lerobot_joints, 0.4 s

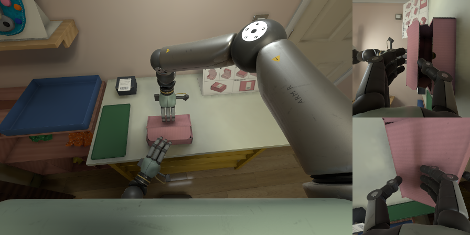R joints 100 -7 -125 67 -62 29 -17, 548 40 129, -12 0 -99, -99 -5 12, 39, tips 0 -29 145, 23 27 147, 0 28 146, -23 28 147. L joints 4 44 -89 117 61 6 14, 384 52 131, 88 -47 4, 7 4 -100, 26, tips 0 23 145, 23 -21 146, 0 -21 146, -23 -22 147. Torso joints 794. Base. Head 0 55. Camera 126 2 710, 57 0 -82, 0 -100 0
{"right_j1.pos": 100.2, "right_j2.pos": -6.7, "right_j3.pos": -124.7, "right_j4.pos": 67.5, "right_j5.pos": -61.5, "right_j6.pos": 29.3, "right_j7.pos": -16.8, "right_grip.pos": 31, "right_thumb_x.pos": 0.0, "right_thumb_y.pos": -29.4, "right_thumb_z.pos": 145.0, "right_index_x.pos": 23.0, "right_index_y.pos": 27.2, "right_index_z.pos": 146.6, "right_middle_x.pos": 0.0, "right_middle_y.pos": 27.5, "right_middle_z.pos": 146.5, "right_ring_x.pos": -23.0, "right_ring_y.pos": 27.7, "right_ring_z.pos": 146.5, "left_j1.pos": 4.4, "left_j2.pos": 43.9, "left_j3.pos": -88.6, "left_j4.pos": 116.6, "left_j5.pos": 61.3, "left_j6.pos": 6.3, "left_j7.pos": 13.7, "left_grip.pos": 21, "left_thumb_x.pos": 0.0, "left_thumb_y.pos": 22.7, "left_thumb_z.pos": 145.0, "left_index_x.pos": 23.0, "left_index_y.pos": -21.0, "left_index_z.pos": 146.4, "left_middle_x.pos": 0.0, "left_middle_y.pos": -20.9, "left_middle_z.pos": 146.4, "left_ring_x.pos": -23.0, "left_ring_y.pos": -21.5, "left_ring_z.pos": 146.6, "t1.pos": 793.9, "forward.pos": 0.0, "left.pos": 0.0, "turn_left.pos": 0.0, "pan.pos": -0.1, "tilt.pos": 55.0}

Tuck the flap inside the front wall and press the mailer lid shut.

{"right_j1.pos": 100.2, "right_j2.pos": -6.5, "right_j3.pos": -124.6, "right_j4.pos": 67.9, "right_j5.pos": -61.4, "right_j6.pos": 28.9, "right_j7.pos": -16.6, "right_grip.pos": 32, "right_thumb_x.pos": 0.0, "right_thumb_y.pos": -29.2, "right_thumb_z.pos": 144.9, "right_index_x.pos": 23.0, "right_index_y.pos": 30.2, "right_index_z.pos": 146.6, "right_middle_x.pos": 0.0, "right_middle_y.pos": 27.5, "right_middle_z.pos": 146.6, "right_ring_x.pos": -23.0, "right_ring_y.pos": 28.2, "right_ring_z.pos": 146.0, "left_j1.pos": 11.0, "left_j2.pos": 48.7, "left_j3.pos": -87.9, "left_j4.pos": 126.6, "left_j5.pos": 53.2, "left_j6.pos": -9.0, "left_j7.pos": 16.7, "left_grip.pos": 21, "left_thumb_x.pos": 0.0, "left_thumb_y.pos": 22.9, "left_thumb_z.pos": 145.1, "left_index_x.pos": 23.0, "left_index_y.pos": -20.5, "left_index_z.pos": 146.4, "left_middle_x.pos": 0.0, "left_middle_y.pos": -21.0, "left_middle_z.pos": 146.3, "left_ring_x.pos": -23.0, "left_ring_y.pos": -21.4, "left_ring_z.pos": 146.7, "t1.pos": 793.8, "forward.pos": 0.0, "left.pos": 0.0, "turn_left.pos": 0.0, "pan.pos": -0.2, "tilt.pos": 55.0}
